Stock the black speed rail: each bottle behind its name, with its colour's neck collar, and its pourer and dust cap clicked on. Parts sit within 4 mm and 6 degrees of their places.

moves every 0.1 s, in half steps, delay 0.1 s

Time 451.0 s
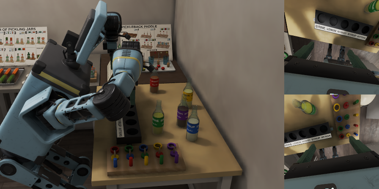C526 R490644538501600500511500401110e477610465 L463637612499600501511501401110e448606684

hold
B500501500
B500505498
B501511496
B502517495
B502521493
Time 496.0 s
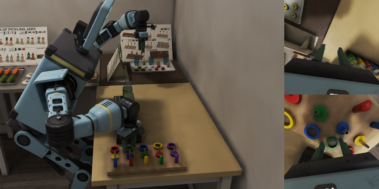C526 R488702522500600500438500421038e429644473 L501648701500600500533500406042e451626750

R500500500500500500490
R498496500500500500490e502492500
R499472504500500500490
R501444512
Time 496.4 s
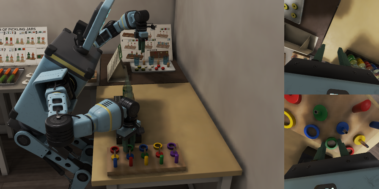C526 R488699522500600500438500421038e429643473 L501647701500600500533500406042e451626750

R499420523
R498402531
R499398535e532462514
R498400539e534454517
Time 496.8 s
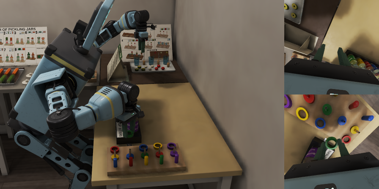C526 R488679528501600500438500421038e433637475 L501648701500600500533500406042e451626750

R498402549
R498408560
R497420572
R497432582
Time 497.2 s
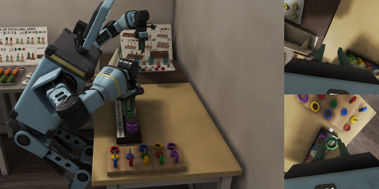C526 R487659541500600500438500421038e444626482 L501648701500600500533500406042e451626750

R495448595e558442553
R495464601e558444561
R494476606e557450566
R494484608e556456572
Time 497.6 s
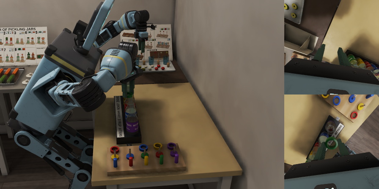C526 R486650563500600499438499421038e457614495 L501648701500600500533500406042e451626750

R494492609e553458577
R494498609e552466581
R494502609
R494508609e556494590
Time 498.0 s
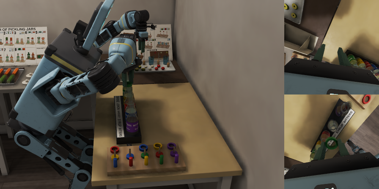C526 R484649587500600499438499421038e469606513 L501648701500600500533500406042e451626750

R494510609e552502593
R494512608e539494596
R492514608502500500500e529490598
R494516608e521492600
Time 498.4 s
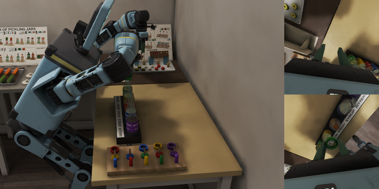C526 R483652611500600500438500421038e478605535 L501647701500600500533500406042e451626750

R495518603e514496597
R496518599e509500592
R495518585
R495516564
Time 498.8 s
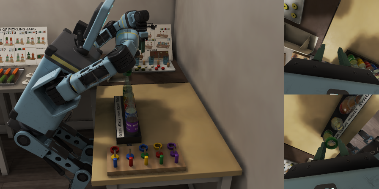C526 R482656633500600500438500421038e480605556 L501647701500600500533500406042e451626750

R499510535502500500500
hold
hold
hold
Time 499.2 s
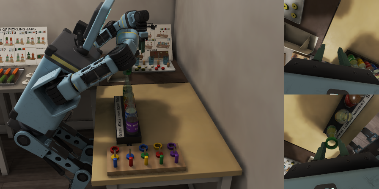C526 R482657637500600501438501421038e481606560 L501648701500600500533500406042e451626750

R498510500
R498520500
R500522498
R500522498
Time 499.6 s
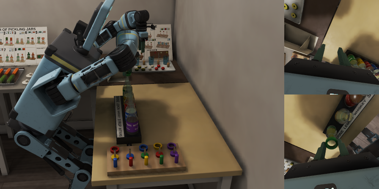C526 R481660637500600501438500421038e481607560 L501648701500600500533500406042e451626750

R500528500
R500532500
R498530500
R500524500
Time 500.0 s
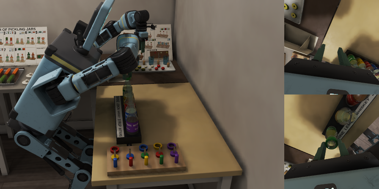C526 R481667637500600501438500421038e483610560 L501648701500600500533500406042e451626750

R500518500
R500512500
hold
hold
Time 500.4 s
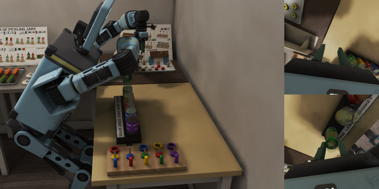C526 R481669637500600501438500421038e483612560 L501648701500600500533500406042e451626750

R500500500500500500515
hold
hold
hold
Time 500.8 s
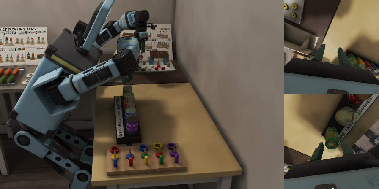C526 R481669637500600501438500421053e483612560 L501648701500600500533500406042e451626750

R500496500
R502474498e491482498
R502450491
R510442471
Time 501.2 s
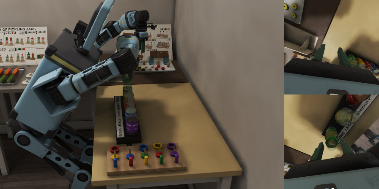C526 R482664636500600501438501421053e482608559 L501648701500600500533500406042e451626750

R520448449
R527464425
R532480408
R536496400e491508408
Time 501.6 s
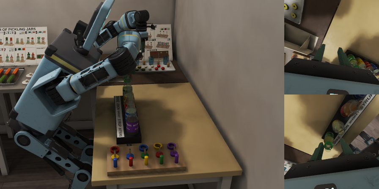C526 R487655621500600501438501421053e481607544 L501648701500600500533500406042e451626750

R536506398e487512409
R536516398e485522409
R536522398e483532412
R536526400e478532417
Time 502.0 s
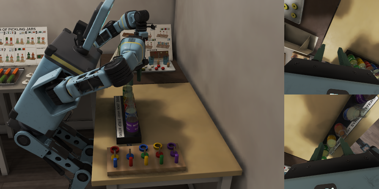C526 R495658599500600501438501421053e477612524 L501648701500600500533500406042e451626750

R536530400e475534421
R535534403e473534428
R535536403
R533538403
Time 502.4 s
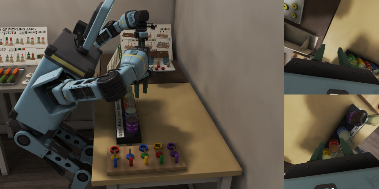C526 R503666577500600501438501421053e471620507 L501648701500600500533500406042e451626750

R533538405
R535540405498502500500e465530448
R535540405e466528456
R533540405e464532456
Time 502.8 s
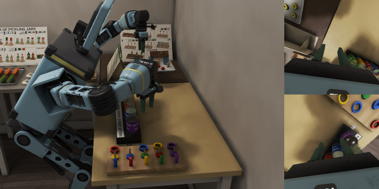C526 R510674556500600500438500422053e464627495 L501648701500600500533500406042e451626750

R533542403e468530464
R533542405e469526468
R532540409e474524475
R529534422e482518483
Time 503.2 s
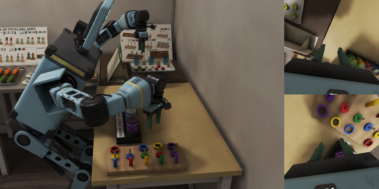C526 R517683535499600500438500422053e457634488 L501647701500600500533500406042e451626750

R522526438e487514488
R511514467
hold
R500500500
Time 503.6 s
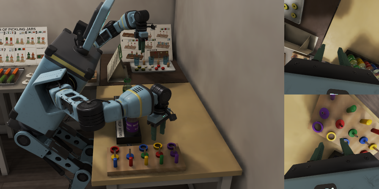C526 R520687526500600500437500422053e455636486 L501647701500600500533500406042e451626750

hold
R500504500
R502528502
R502554502
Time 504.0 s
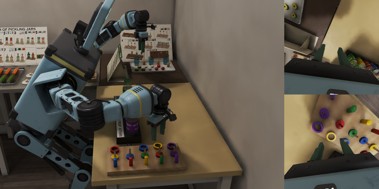C526 R521689526500600500437500422053e455637486 L501648701500600500533500406042e451626750

R500564502
R500556502
R500536502
R500516500
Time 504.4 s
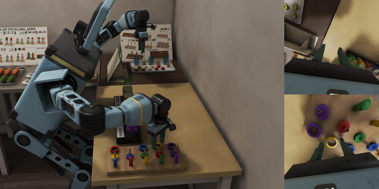C526 R521701527500600500437500422053e456641486 L501648701500600500533500406042e451626750

hold
hold
R500500500500500500460
R500500500500500500460
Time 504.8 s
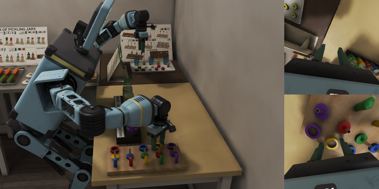C526 R521702527500600500437500422048e456641486 L501648701500600500533500406042e451626750

R500500500500500500460
R500500500500500500490
R500496502500500500490
R499480506500500500490
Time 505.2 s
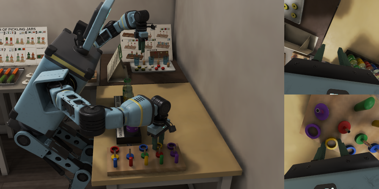C526 R521701527500600500437500422038e456641486 L501648701500600500533500406042e451626750

R495460513
R487446527e501472504 Le500500500
R483438544
R475432558
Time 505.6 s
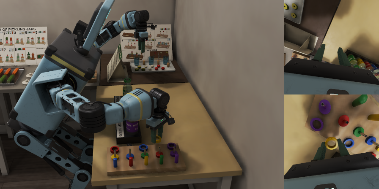C526 R518690533500600500437500422038e457636487 L501648701500600500533500406042e451626750

R472430569
R471430576
R467434578
R466438583e525460533
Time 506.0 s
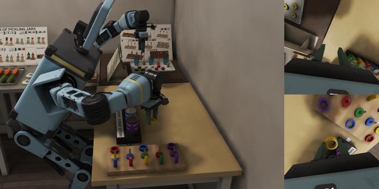C526 R512675549500600500437500422038e461629492 L501648701500600500533500406042e451626750

R465442585e527454539
R463446587
R464450589
R463456594
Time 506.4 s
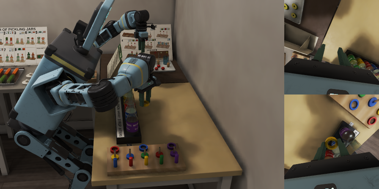C526 R504663568500600500437500422038e467620502 L501648701500600500533500406042e451626750

R461464596
R461472596e528462566
R459478598e525460572
R459486598e526468576
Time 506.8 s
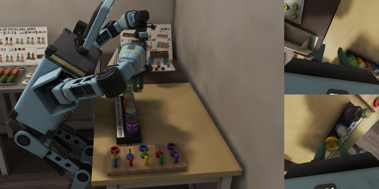C526 R495657590500600499437500422038e474612517 L501648701500600500533500406042e451626750

R461492596e524476577
R464500589e520480576
R466506581
R473510567
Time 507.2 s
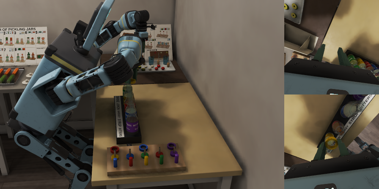C526 R487656609500600499437500422038e479607533 L501648701500600500533500406042e451626750

R480512551
R489508527
hold
hold
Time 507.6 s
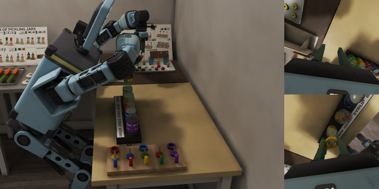C526 R484658616500600500437500422038e480607540 L501648701500600500533500406042e451626750

R500500500
R500502500
R500506498
R497512495
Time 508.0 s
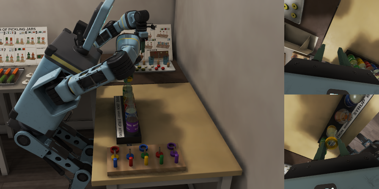C526 R484658616500600500438500422038e480607539 L501648701500600500533500406042e451626750

R497518496
R500522498500500498500
R502528500
R500532500
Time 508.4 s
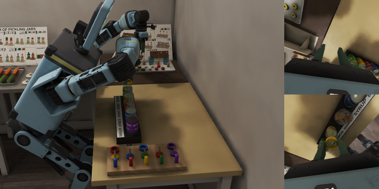C526 R484663616501600500438500422038e481610539 L501648701500600500533500406042e451626750

R500530500e504508501
R500526500e504508499
R500518500e502504500
R500512500
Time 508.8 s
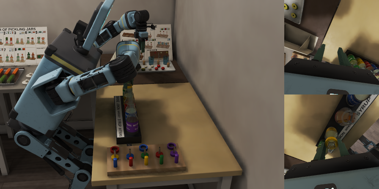C526 R484669616501600500438500422038e482611539 L501648701500600500533500406042e451626750

hold
hold
R500502500500500500515
hold
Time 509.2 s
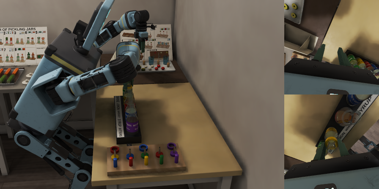C526 R484670616501600500438500422044e482611539 L501648701500600500533500406042e451626750

hold
hold
R500494500
R500470498
R500444492
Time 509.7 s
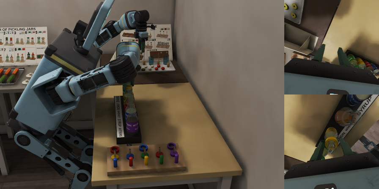C526 R484669616501600500438500422053e482610539 L501648701500600500533500406042e451626750

R499434474
R494436452
R491452430
R490468414e467496419
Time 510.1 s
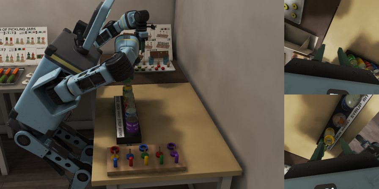C526 R483655608501600500438501422053e477607529 L501648701500600500533500406042e451626750

R490486402e462508408
R488500394e457518403
R488512392e453530402
R488522394498500502500e449540404
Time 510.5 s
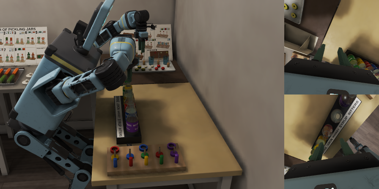C526 R480653586501600500438501422053e467610508 L501647701500600500533500406042e451626750

R486530397e444546410
R487536399e440550417
R489542398e433554422
R488548402e425558426
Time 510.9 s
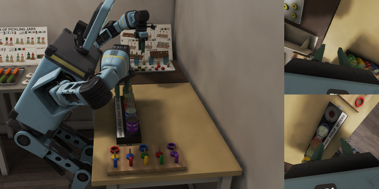C526 R477660563500600500438500422053e454622489 L501647701500600500533500406042e451626750

R488552404e421560435
R488554406e417558444
R489558408e412556453
R489558410500498500500e408552462
